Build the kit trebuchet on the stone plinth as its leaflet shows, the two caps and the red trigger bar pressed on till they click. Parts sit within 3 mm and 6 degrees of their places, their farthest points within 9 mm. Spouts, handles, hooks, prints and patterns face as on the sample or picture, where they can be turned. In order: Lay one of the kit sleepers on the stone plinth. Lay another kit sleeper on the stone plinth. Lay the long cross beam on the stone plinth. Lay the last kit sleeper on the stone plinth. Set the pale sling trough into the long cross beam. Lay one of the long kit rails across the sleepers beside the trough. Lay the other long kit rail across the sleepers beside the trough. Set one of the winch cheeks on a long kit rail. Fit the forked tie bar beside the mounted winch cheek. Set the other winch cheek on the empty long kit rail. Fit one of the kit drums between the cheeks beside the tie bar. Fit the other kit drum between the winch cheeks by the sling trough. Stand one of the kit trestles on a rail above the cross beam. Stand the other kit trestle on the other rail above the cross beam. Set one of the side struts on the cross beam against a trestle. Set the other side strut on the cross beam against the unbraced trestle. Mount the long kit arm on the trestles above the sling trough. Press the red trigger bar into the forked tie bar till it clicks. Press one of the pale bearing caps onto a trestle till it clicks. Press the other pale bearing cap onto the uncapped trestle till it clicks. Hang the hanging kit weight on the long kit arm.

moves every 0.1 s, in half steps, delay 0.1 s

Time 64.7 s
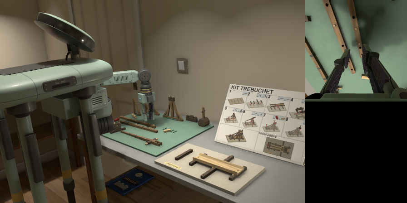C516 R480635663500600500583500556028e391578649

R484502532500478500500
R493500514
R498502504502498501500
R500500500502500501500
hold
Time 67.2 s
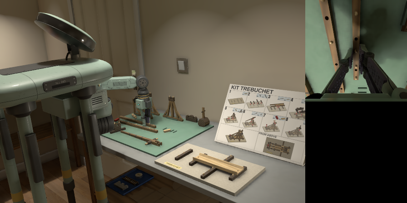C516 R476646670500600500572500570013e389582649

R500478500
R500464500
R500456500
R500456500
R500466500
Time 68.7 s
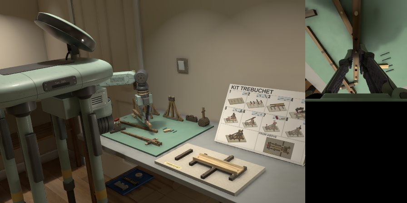C516 R478634644500600501597500523013e388579648

R520498395497566501500
R523498397500566500500
R526498401498564499500
R530498405497566501500e579508529
R535498405497568501500
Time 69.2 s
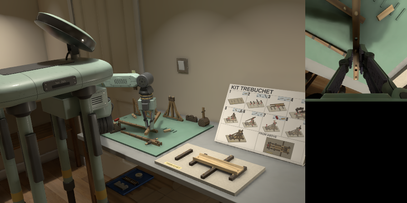C516 R485634617500600501593500463013e403579654

R536498411500566500500
R540498413500568500500
R544498414498568499500
R548500419497568501500
R552498421498568499500
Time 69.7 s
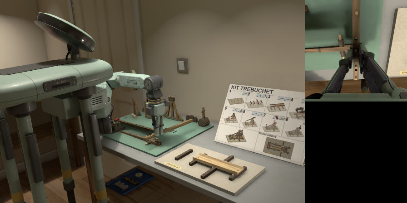C516 R496633594499600500553501416013e433578658

R556498425498568499500e620508485
R559498429498568499500e618516479
R562498431498568499500
R565498434499568497500
R569498439501568498500
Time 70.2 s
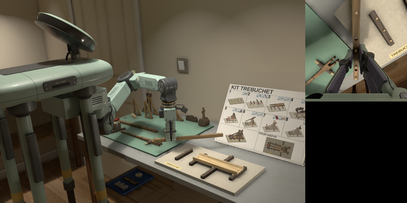C516 R512633575499600500494500400013e464580651

R575498442501570498500
R576500447499568497500
R573508454498564499500
R567518460498556499500
R553528471499544497500
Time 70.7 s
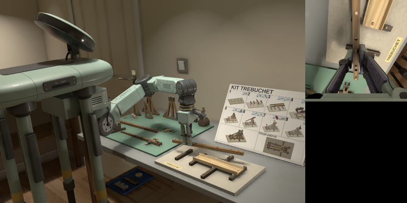C516 R529634563499600500442499418013e483584641

R534532481499528497500
R515520492499514497500
hold
hold
hold
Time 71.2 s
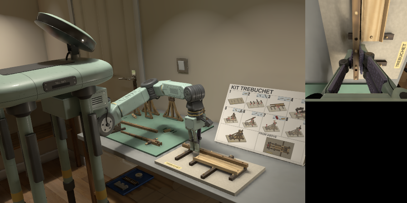C516 R536639559500600500428500430013e490588636

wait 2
R502502501
R502506501
R500508500
R500510500
R500510500
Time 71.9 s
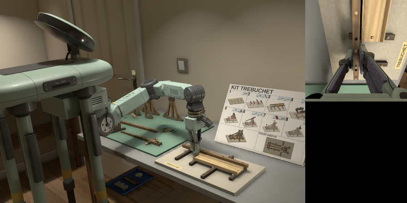C516 R536640559500600500428500430013e490589636

R500512500
R499512502
R500512500
R500506500
R500502500
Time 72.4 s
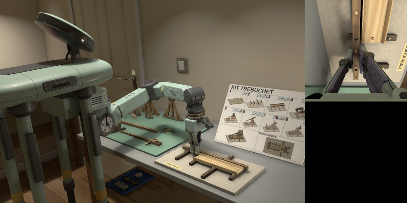C516 R536642560500600500428500430013e490590637

R500500500
hold
hold
R500500500500500500510
R500500500500500500507
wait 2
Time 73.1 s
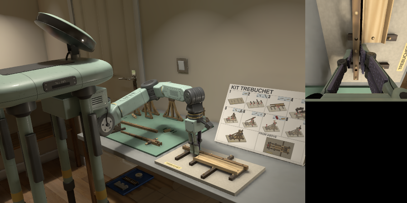C516 R536642560500600500428500430020e489590637

R500498500
R500494500
R495478506e497498501
R486456520
R467450546500500500508
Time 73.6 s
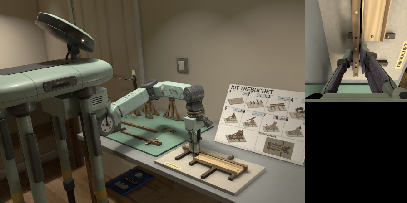C516 R535639560500600500428500430020e489589637

R445460577
R430478599e389472569
R422492609501498503500e370478571
R420500612
R422504609499498502500e361510553
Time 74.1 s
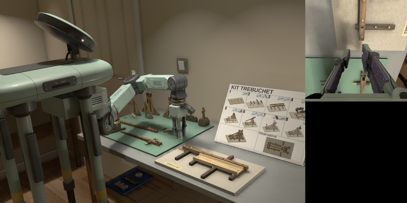C516 R517631586500600500429500430028e459585654

R422506609e348498539
R419504611502498501500e345504527
R421504608e348496508
R422506609e352504496
R421506610e353500481
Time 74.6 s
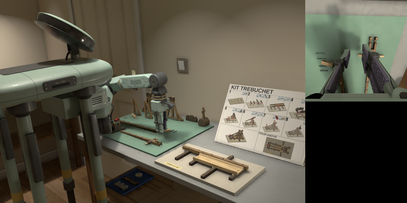C516 R498632612501600500430500429028e426586660

R420506612e358502470
R421504610501498503500e375502463
R421504610e384496454
R420506612e398502453
R420504612502498501500e412504453
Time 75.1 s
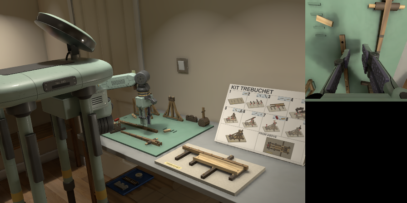C516 R475634643500600499430500428028e385587649

R424504609e427494454
R423504611e440496458
R425506608502498501500
R430506599
R439508585
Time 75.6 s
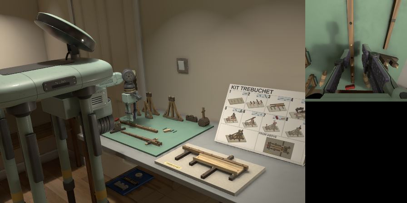C516 R456635669500600499431500427028e373588641

R456506565
R476504537
R492502516
hold
hold
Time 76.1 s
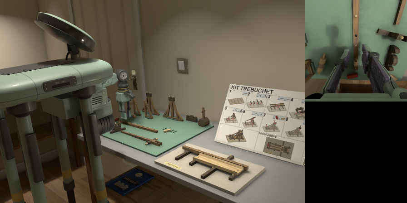C516 R448636680500600500431500427028e369591639

hold
R500500500
R500506500
R500516500
R502530501
R502538501
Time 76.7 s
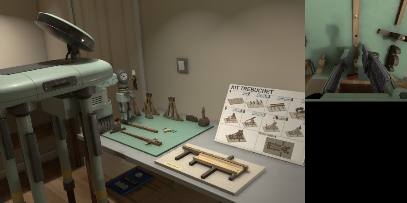C516 R448638680500600500431500427028e369592639

R500538500
R500532500
R500520500
hold
hold
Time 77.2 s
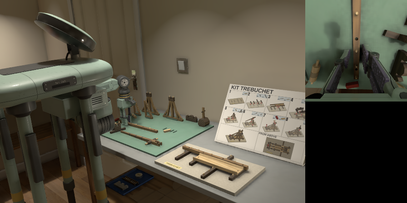C516 R448646680500600500431500427028e369596639

R500500500500500500472
R500500500
hold
hold
hold
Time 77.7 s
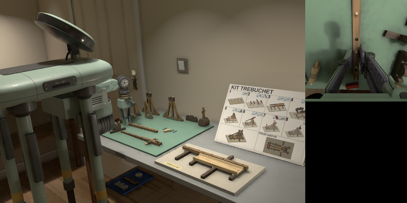C516 R448646680500600500431500427014e369596639

hold
hold
hold
R500498500
R500494500
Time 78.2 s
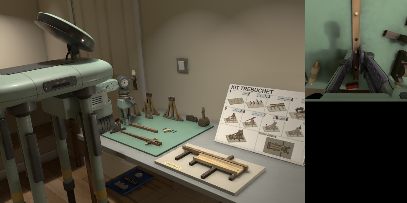C516 R448646680500600500431500427013e369595639

R500486500
R500472500
R500458500
R500454500
R500458500
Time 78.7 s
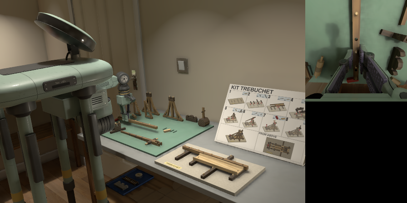C516 R448638680500600500431500427013e369591639

R500474500
hold
hold
hold
hold
R514498473
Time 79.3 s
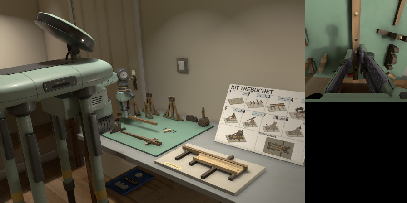C516 R448635680500600500431500427013e370590639

R532496442
R550494411
R562492392
R565492385498502499500
R566492379
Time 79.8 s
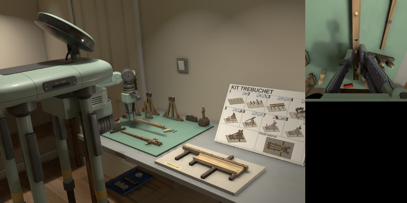C516 R461633658499600501431500428013e373585641

R565492381
R566492383
R568492380
R567492377498502499500
R567494377e606474538
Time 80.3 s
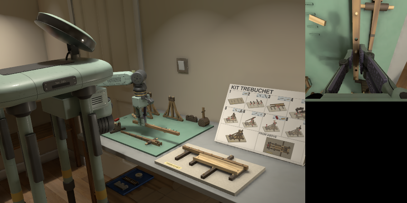C516 R478631626499600501430500428013e391575648

R568494380496502498500e625490541
R570496381e646502539
R567498382e658506529
R567500377498502499500e669504512
R568500380e674508494
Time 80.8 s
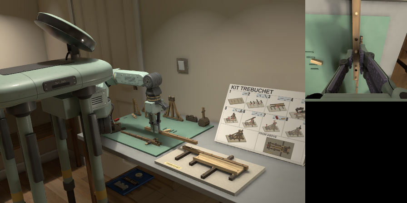C516 R496631595499600501430500429013e430573656

R567502382e671512477
R567504382e668516460
R568504380499502497500e653500441
R566506383e641506430
R563514390e627522428
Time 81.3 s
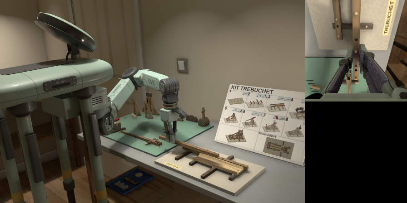C516 R512631567499600501429500430013e466574648

R554526402e603522429
R542532427
R528530454
R515520479
R505508494498502499500
